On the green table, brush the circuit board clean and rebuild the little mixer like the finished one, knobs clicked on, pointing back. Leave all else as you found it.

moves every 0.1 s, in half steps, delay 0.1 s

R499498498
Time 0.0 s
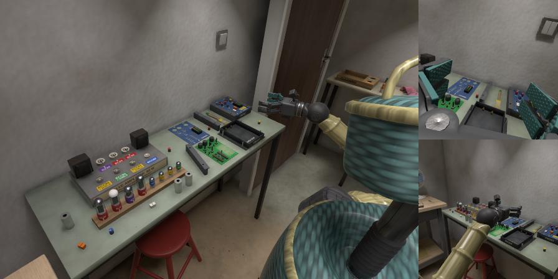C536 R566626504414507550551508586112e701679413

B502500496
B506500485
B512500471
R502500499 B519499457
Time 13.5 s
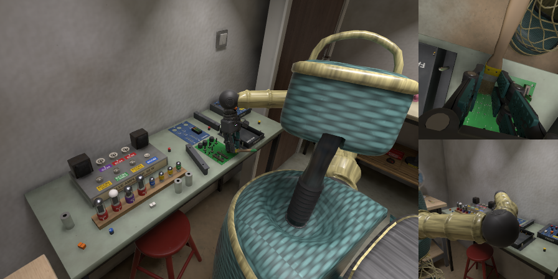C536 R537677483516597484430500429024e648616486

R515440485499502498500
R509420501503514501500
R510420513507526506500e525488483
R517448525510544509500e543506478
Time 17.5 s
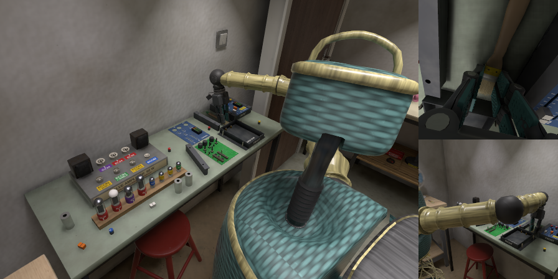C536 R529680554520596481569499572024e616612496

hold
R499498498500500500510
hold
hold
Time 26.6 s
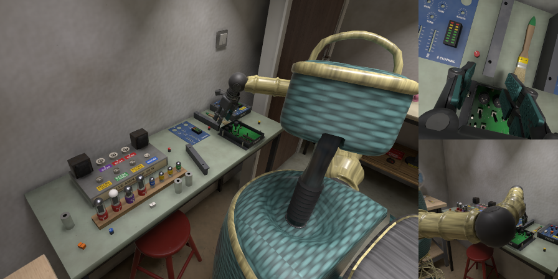C536 R522665530477595523571500571052e651611484

R404516493
R407514491503498501500
R418512491503498503497
R439508493
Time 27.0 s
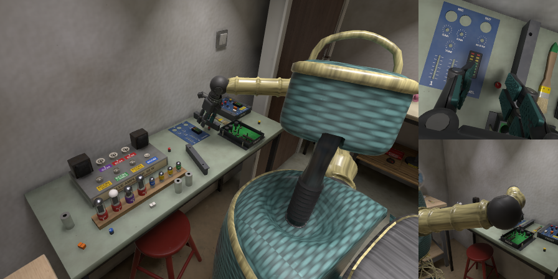C536 R501669529477594523570500571052e632607491

R462506497
R482502499
hold
hold
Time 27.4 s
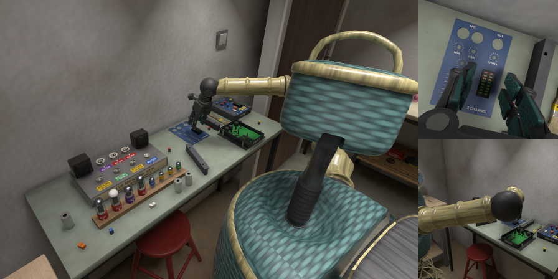C536 R492671528476594524570500571049e624606493

hold
hold
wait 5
R502520499500500500495
R504540498
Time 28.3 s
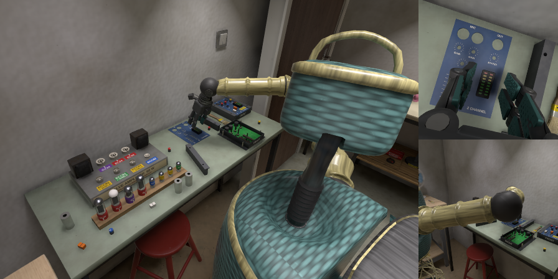C536 R492670528475594524570500572049e624606493

R502546499
R499536498
R499520498
R499506498
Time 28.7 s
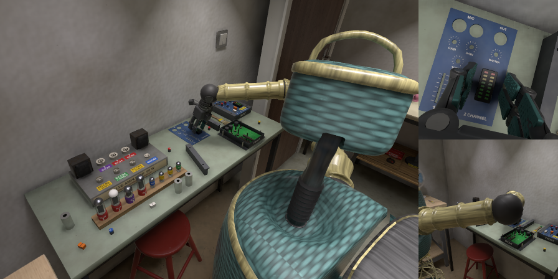C536 R492679528475594524570500572044e624609494

hold
R499498498500500500474
hold
hold
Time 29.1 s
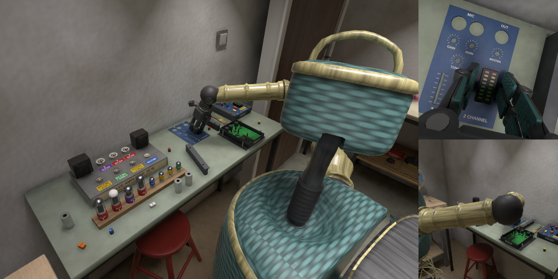C536 R492680528475594524570500572032e624609494

R500500500
hold
hold
R506476498
R512454493e517492493
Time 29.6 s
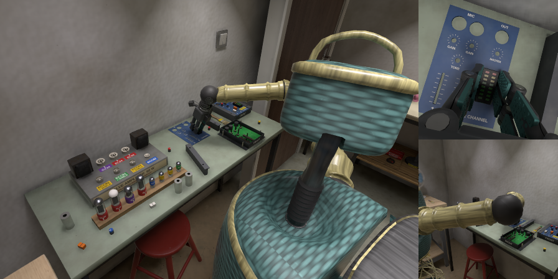C536 R493680528475594524570500572027e624609494

R538444482
R565452473
R583460465
R589470463
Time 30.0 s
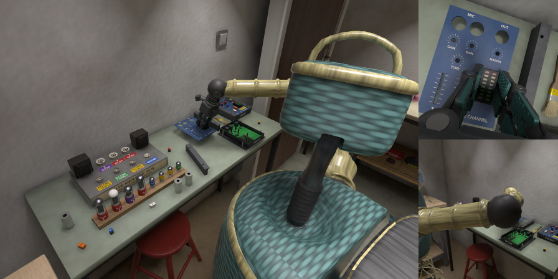C536 R503669524475594524570500571027e633607491

R590474460
R591474459
R594476461
R592476461
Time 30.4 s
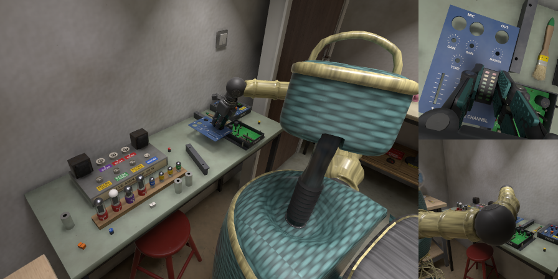C536 R522663515475594525570500572027e653610482

R587476464
R579478467
R564484471
R545488479
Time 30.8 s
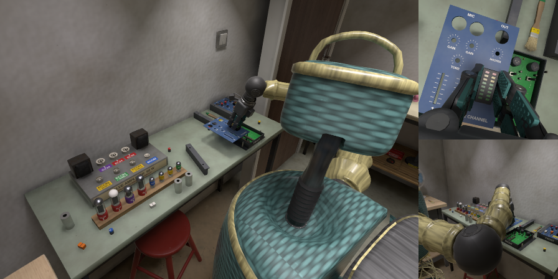C536 R541659508475594524570500572027e671617472

R523492488
hold
hold
hold
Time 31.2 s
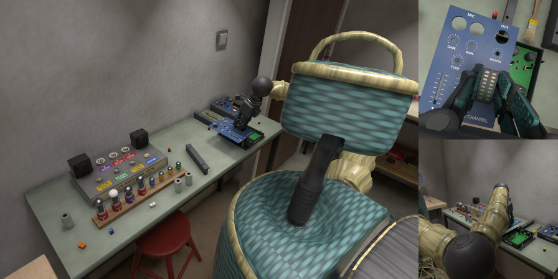C536 R545658506475594524570500572027e676620469

R516504517
R533510536
R550516553
R558520560
